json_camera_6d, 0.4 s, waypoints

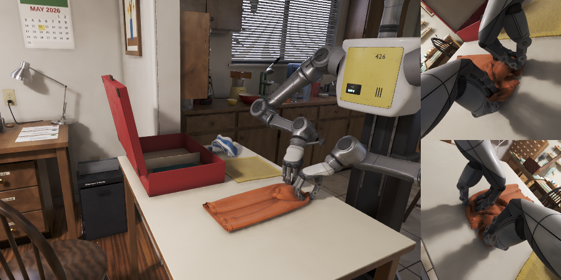R 337 173 1135, -2 95 30, -56 24 -79, 0, tips 18 44 134, 25 52 135, 6 56 136, -11 52 131. L 361 208 1050, -9 95 30, 99 12 -9, 20, tips 15 -31 134, 25 -66 136, 6 -69 135, -11 -67 132. Base. Camera 522, 3 -95 -30
{"right": {"position": [0.337, 0.173, 1.135], "rotation": [0.827, 0.186, -0.531, -0.562, 0.238, -0.792], "gripper": 0.000, "thumb": [0.018, 0.044, 0.134], "index": [0.025, 0.052, 0.135], "middle": [0.006, 0.056, 0.136], "ring": [-0.011, 0.052, 0.131]}, "left": {"position": [0.361, 0.208, 1.050], "rotation": [0.123, -0.293, 0.948, 0.989, 0.121, -0.091], "gripper": 0.020, "thumb": [0.015, -0.031, 0.134], "index": [0.025, -0.066, 0.136], "middle": [0.006, -0.069, 0.135], "ring": [-0.011, -0.067, 0.132]}, "base": [0.000, 0.000, 0.000]}

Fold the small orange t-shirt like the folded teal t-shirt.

{"right": {"position": [0.337, 0.173, 1.135], "rotation": [0.826, 0.186, -0.531, -0.563, 0.239, -0.792], "gripper": 0.000, "thumb": [0.019, 0.066, 0.126], "index": [0.022, 0.041, 0.131], "middle": [0.006, 0.048, 0.132], "ring": [-0.011, 0.052, 0.131]}, "left": {"position": [0.362, 0.212, 1.050], "rotation": [0.122, -0.294, 0.948, 0.990, 0.110, -0.093], "gripper": 0.004, "thumb": [0.017, -0.039, 0.134], "index": [0.025, -0.055, 0.136], "middle": [0.006, -0.061, 0.135], "ring": [-0.011, -0.057, 0.131]}, "base": [0.000, 0.000, 0.000]}
